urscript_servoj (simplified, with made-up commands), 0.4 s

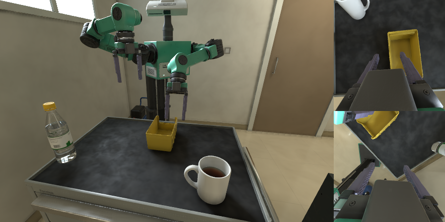R joints 50 120 -20 135 127 -98 30, 283 -351 252, 0 0 -100, 0 -100 0, 80. L joints 97 -11 -104 83 73 -57 58, 459 -245 111, 35 -35 -87, -71 -71 0, 58. Torso joints 869. Camera 911 -578 383, -77 50 -40, 55 83 -1
right: servoj([0.8736, 2.0877, -0.3568, 2.3610, 2.2166, -1.7139, 0.5234])
right: rq_move(0)
left: servoj([1.6904, -0.1915, -1.8175, 1.4543, 1.2677, -0.9948, 1.0132])
left: rq_move(70)
set_torso([0.869])

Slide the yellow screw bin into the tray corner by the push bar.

right: servoj([0.8725, 2.0866, -0.3546, 2.3587, 2.2171, -1.7160, 0.5232])
left: servoj([1.6513, -0.2327, -1.8702, 1.3864, 1.2513, -0.9441, 1.0097])
